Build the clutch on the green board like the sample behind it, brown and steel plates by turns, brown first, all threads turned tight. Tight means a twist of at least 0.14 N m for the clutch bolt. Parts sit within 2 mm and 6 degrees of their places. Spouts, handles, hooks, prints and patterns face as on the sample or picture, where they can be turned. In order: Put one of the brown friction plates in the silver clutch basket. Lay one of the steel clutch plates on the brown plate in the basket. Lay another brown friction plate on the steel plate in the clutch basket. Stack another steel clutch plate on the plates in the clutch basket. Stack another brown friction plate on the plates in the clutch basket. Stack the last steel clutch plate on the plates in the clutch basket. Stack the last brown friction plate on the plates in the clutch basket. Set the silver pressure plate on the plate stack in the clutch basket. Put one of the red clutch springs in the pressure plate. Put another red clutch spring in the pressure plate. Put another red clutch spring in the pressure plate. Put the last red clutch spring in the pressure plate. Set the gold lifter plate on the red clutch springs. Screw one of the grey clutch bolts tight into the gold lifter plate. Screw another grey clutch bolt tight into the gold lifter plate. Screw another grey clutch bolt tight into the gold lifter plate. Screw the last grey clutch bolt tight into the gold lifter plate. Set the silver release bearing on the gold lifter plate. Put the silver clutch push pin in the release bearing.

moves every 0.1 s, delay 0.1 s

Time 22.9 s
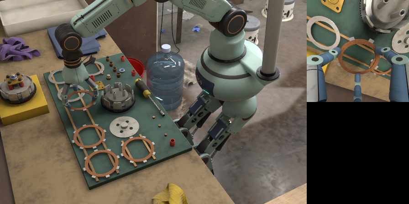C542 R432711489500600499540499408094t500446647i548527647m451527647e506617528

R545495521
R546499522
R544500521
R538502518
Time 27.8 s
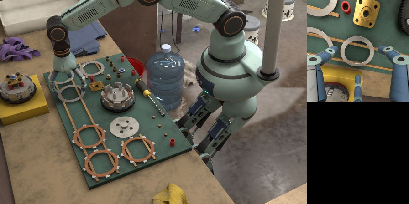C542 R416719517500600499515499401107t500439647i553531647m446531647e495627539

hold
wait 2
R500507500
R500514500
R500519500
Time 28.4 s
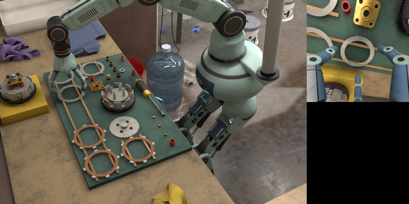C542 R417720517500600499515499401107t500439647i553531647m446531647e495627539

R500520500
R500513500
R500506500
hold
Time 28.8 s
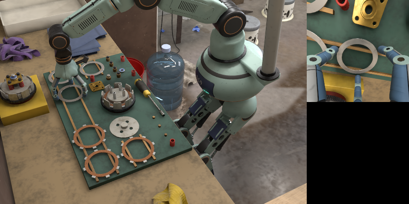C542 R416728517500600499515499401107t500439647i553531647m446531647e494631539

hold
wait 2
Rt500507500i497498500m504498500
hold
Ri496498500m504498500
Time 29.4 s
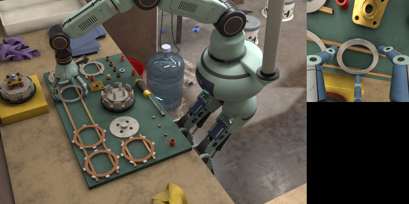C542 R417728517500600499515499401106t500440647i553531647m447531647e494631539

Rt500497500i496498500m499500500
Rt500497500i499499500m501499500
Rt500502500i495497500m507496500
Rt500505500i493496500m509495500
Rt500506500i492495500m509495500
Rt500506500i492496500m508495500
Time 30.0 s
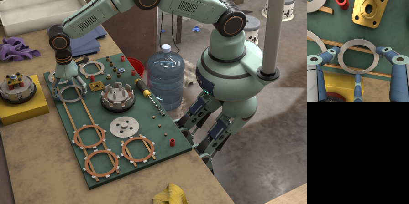C542 R416728517500600499515499401096t500444647i548528647m452528646e494631539

R500502500t500507500i492495500m509495500
Rt500506499i490495499m510494499
R500501501t500506499i489494499m512494499
R500500501t500506499i487494499m513494499
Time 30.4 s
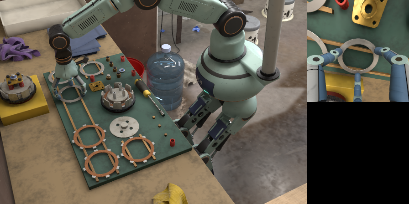C542 R416728516500600499515499401089t500449647i547526647m454526647e494631539

R500497500t500508500i486493499m514493499
R500493500i485493498m516493498
R501485500t500509499
R502475500
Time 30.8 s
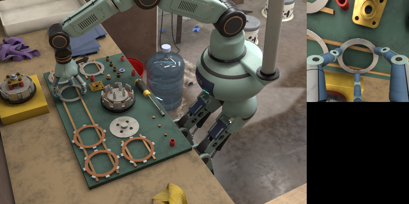C542 R417726517500600499515499401089t500449647i546526647m454525647e494630539

R506468498
R512466496
R521470494
R532477492
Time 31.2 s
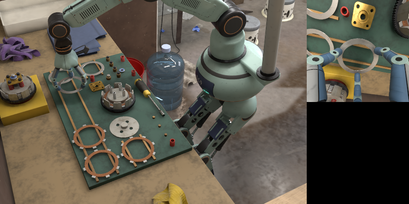C542 R418716516500600499515499401089t500449646i546526647m454525647e498622539

R541486490
R546494488
R549498487
R550500487
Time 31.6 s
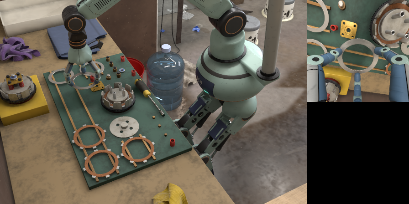C542 R436707512500600499515499401089t500449646i546526647m454525647e510607539

R548500488
R546500488
R540502490
R530504492
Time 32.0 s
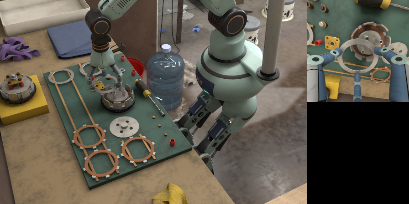C542 R457707506500600499515499401089t500449646i546526647m454525647e523596538

R519504495
R508503498
hold
hold
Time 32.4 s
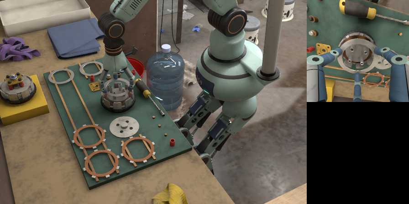C542 R466709504500600499515499401089t500449646i547526647m454525647e527593538

hold
hold
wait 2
R500504500
R500507500
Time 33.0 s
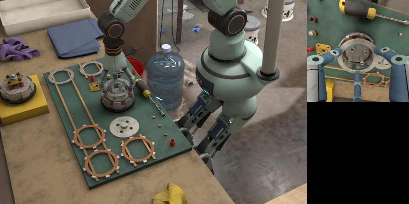C542 R466709504500600499515499401089t500449646i547526647m454525647e527594538

R499509501
R499511501
R500511500
R500510500
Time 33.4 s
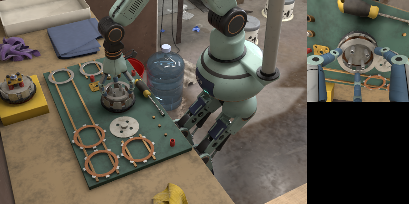C542 R465714504500600499515499401089t500449646i547526647m454525647e525595537

R500506500
R500503500
hold
hold
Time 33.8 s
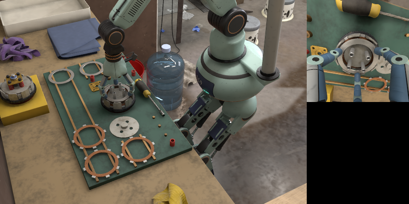C542 R465716504500600499515499401089t500449646i547526647m454525647e524596537

hold
Rt500504500i492496500m508497500
Rt500499500i500500499m500500501
Rt500498500i502501500m498501500
Rt500496500i503502500m497502500
Rt500496500i502502500m498502499
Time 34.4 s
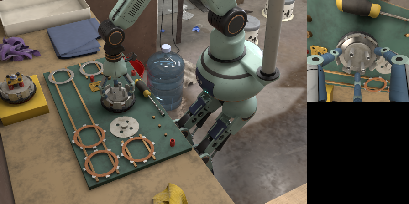C542 R465716504500600499515499401090t500448647i547526646m453525647e524596537

hold
Rm500501500
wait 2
R500494500t500492500i507504500m492505500
R499487498m490506500
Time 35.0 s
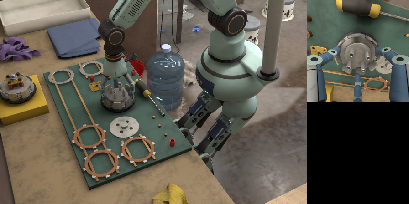C542 R465716504500600499515499401095t500445647i548527646m452527647e524596537

R494483487500498500500t500493500i506504500m493504500
R487483474500495500500m498502500
R481489462500493500500m501500500
R478495455500493500500
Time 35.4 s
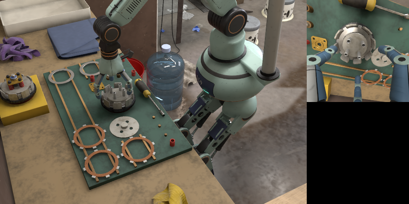C542 R462709497500600499520499402111t500437647i555531646m444532647e524596535

R476499453500492500500
R476500452500492500500
R477501453500492501500
R477503453499493501500
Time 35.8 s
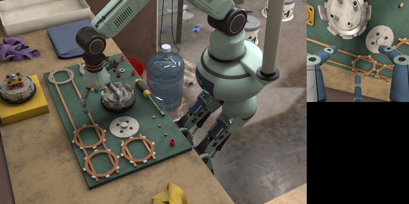C542 R452708476501600500531500405111t500436647i555532646m445532647e517608525

R480511459499494500500
R483518465499494500500
R488523478499496501500
R494523489
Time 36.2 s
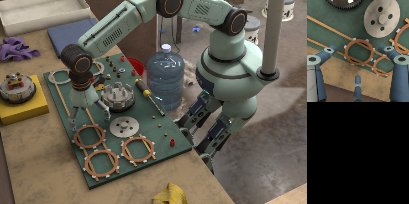C542 R444714459501600500540500408111t500436647i555532646m445532647e509626514

R498515496
R500507499
hold
hold
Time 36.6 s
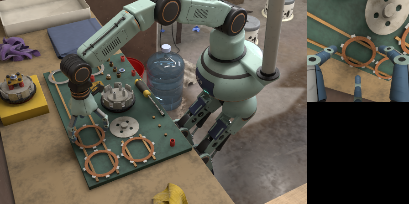C542 R443719458500600500540499409111t500436647i555532646m445532647e507632511

hold
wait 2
R500506500
R500513501500499500500
R500518501
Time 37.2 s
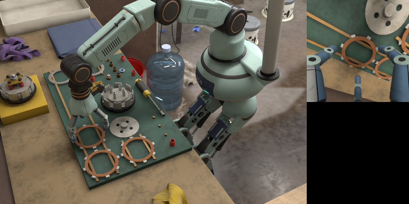C542 R443720458500600499540499409111t500436647i555532646m445532647e507632511

R501519500
R501514500
R500506500
hold
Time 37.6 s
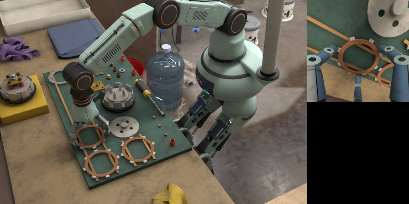C542 R443727458500600500541499409111t500436647i555532646m445532647e506634511

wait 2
Rt500505500i495497500m504498500
hold
Ri495497500m504498500
R500501500t500503500i495497500m504498500
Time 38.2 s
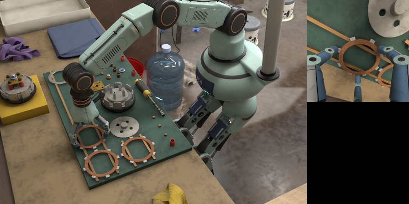C542 R443728458500600499541499409105t500440647i552530646m447531647e506635511

Ri495497500m504498500
Rt500497500i495497500m504497500
Ri495497500m504497500
Ri499500500m505497500
hold
Rm505498500
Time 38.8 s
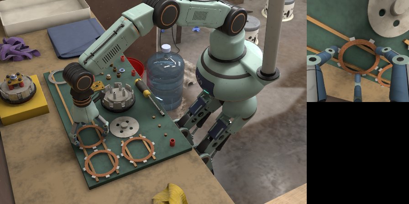C542 R443728458500600499541499409100t500438647i549527646m451528646e506635511

Rt500507500i493497500m506497500
Rt500512500i487493500m511494500
Rt500515500i482490499m517491499
hold
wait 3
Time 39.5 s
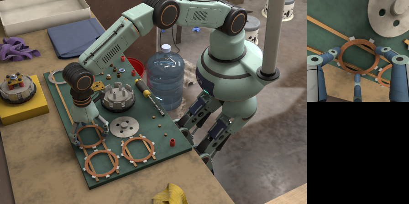C542 R443727458500600499541499409094t500445647i548526646m451526646e506635511

R500500500
R500498500
R500494500
R500489501
R501480502
R502471504
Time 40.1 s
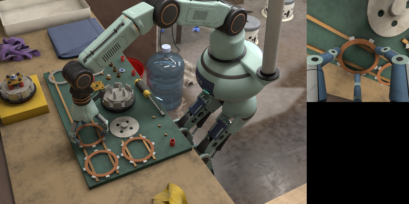C542 R443725458500600499541499409094t500445647i548526646m452526646e507633511

R505467509
R508467516
R513474526
R517482535
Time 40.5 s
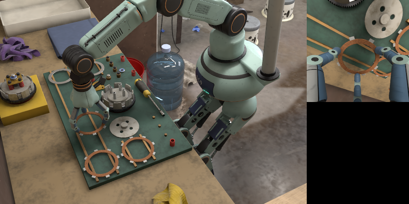C542 R445712462500600499541499409094t500445647i548526646m452526646e510623515

R520491542
R521497545
R522500546
R522500546
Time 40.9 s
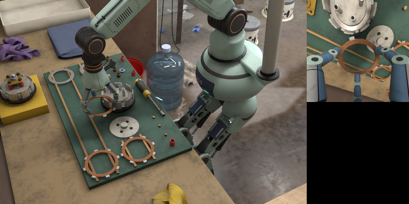C542 R453707479500600499541499409094t500445647i548526646m452526647e517606526

R521500545
R520501542
R516503533
R511504523
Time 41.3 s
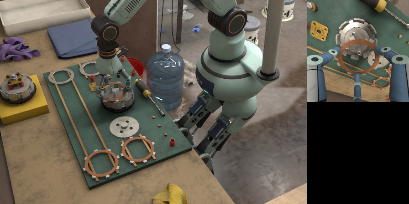C542 R462707499500600499541499409094t500445647i548526646m452526647e525596536

R506503512
R502502504
R500501500
hold
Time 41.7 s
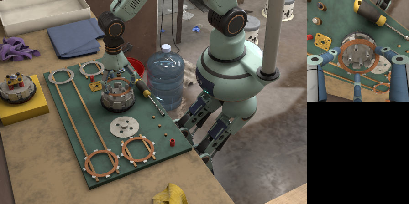C542 R465709505500600499541499409094t500445647i548526646m452526647e527593539

hold
R500500499
hold
Ri482493499
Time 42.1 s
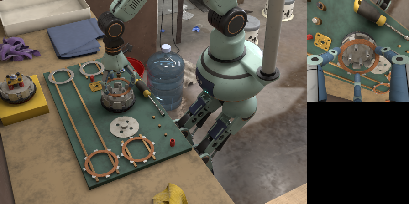C542 R465709505500600499541499409094t500445647i548526646m452526647e527593538

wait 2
R500503500
R500507500
R499510500500499500500
R499511500
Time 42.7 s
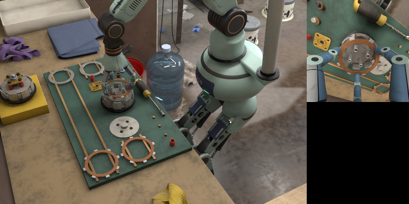C542 R465710505500600500541500409094t500445647i548526647m451526647e526594538

R500511500
R500510500
R500507500
R500503500
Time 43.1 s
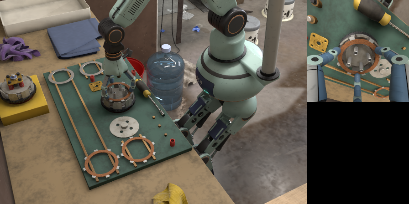C542 R465715505500600500542500409094t500445647i548526647m451526647e524596537

hold
hold
Rt500505500i491496500m509496500
Rt500500501i500500499m500500499
Rt500498500i502501500m498501500
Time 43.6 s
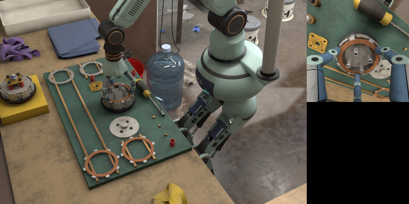C542 R465716505500600499542500409094t500445647i548526647m451526647e524596537

Rt500496500i503502500m497502500
hold
Ri502502500m499502500
Rm499502500
Rm500501500
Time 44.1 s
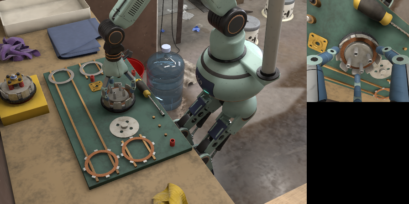C542 R465716505500600499542500409101t500441647i551528647m449528647e524596537

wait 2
R500495500t500497500i503503500m498502500
R499488502i504503500
R493484512500501500500i502502500
R485485524500502500500
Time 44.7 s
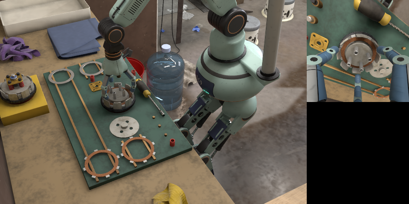C542 R465713505500600500542500409105t500439647i553530647m448530647e525595538

R479491535500503500500
R476498541500504500500
R473502544500504500500t500500499
R473503543501504500500
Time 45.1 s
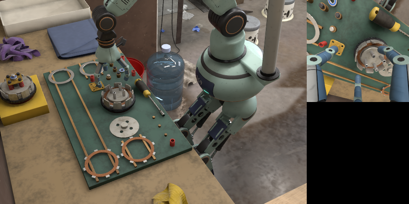C542 R457709519500600499538499408107t500438647i553531647m447530647e523595543

R473503544501504500500
R474503544501504500500
R473503544500504501500
R473505543500504501500
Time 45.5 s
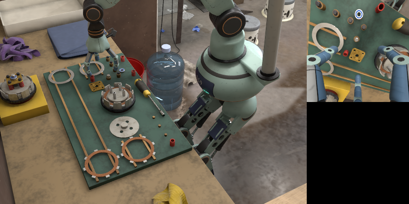C542 R445710538501600499533499405107t500438646i553531647m447531647e516598549

R475508540501504500500
R478512535501504500500
R485517525
R492519514500501501500
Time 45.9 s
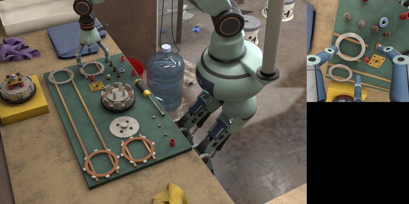C542 R434714556501600500527499404107t500438646i553531647m447531647e508605556

R497513505
R499506501
R500501500
hold
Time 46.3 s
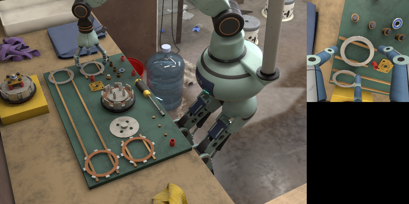C542 R432720559500600499526499403107t500438646i553531647m447531647e505608558

hold
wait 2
R500507500
R500514500500501500500
R500519500
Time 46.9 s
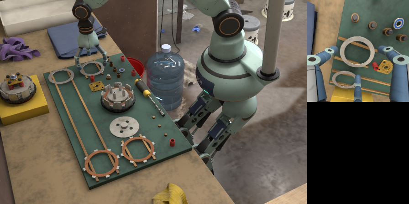C542 R432721559500600500526500403107t500438646i553531647m447531647e504609558

R500520500
R500513500
R500506500
hold
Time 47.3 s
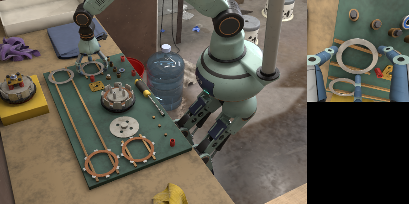C542 R432728559500600500525500403107t500438646i553531647m447531647e501612558

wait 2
Rt500506500i496498500m504497500
hold
Ri496498500m504497500
Rt500499500i499499500m502499500
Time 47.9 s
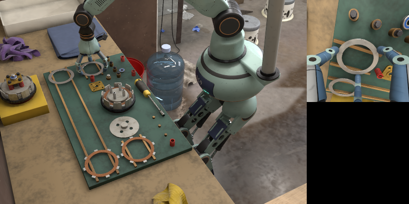C542 R432728559500600500525500403102t500441646i551530647m449529646e501612558

Rt500503500i494496500m507496500
Ri493496500m508496500
Rt500506500i492495500m509495500
Rt500507500i491495500m509495500
Rt500508501i491495500m509495500
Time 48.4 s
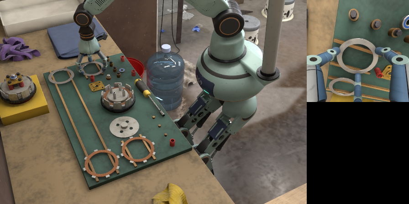C542 R432728559500600499525500403092t500445646i547527647m454526646e502612558

Rt500507500i490494499m511494499
Rt500508500i487493499m513493499
Rt500509499i486492499m514492499
R500500501t500510499i485491498m516492498
R500497501t500511499i484491498m516491498
